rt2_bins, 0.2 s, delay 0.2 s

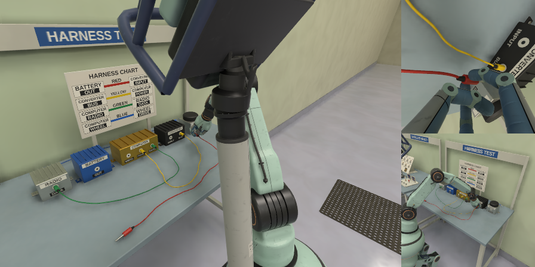R 546 -290 74, 48 -3 -88, 88 -5 48, 19, tips 0 28 102, 12 2 142, -12 1 142. Base. Camera -201 460 638, 61 -64 -46, -71 -70 2

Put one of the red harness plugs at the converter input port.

0 133 132 128 128 128 131 247 128 128 128 128 128 128 128 128 128 128 128 128
